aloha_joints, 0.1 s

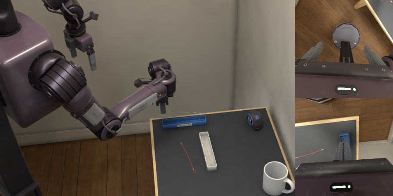R joints 19 -8 4 75 -68 -99 -73, 506 -122 897, 0 0 -100, 66 76 0, 2. L joints 138 24 -114 135 -57 29 -160, 307 62 1172, 0 0 -100, 0 -100 0, 110. Torso joints 871. Camera -349 -1135 2134, 46 59 -66, 73 -67 -10
[2.400, 0.418, -1.985, 2.356, -1.001, 0.497, -2.788, 1.00, 0.339, -0.135, 0.063, 1.301, -1.179, -1.732, -1.266, 0.01, 0.871]

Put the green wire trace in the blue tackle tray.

[2.400, 0.418, -1.985, 2.356, -1.001, 0.498, -2.788, 1.00, 0.343, -0.125, 0.052, 1.288, -1.177, -1.718, -1.265, 0.00, 0.871]
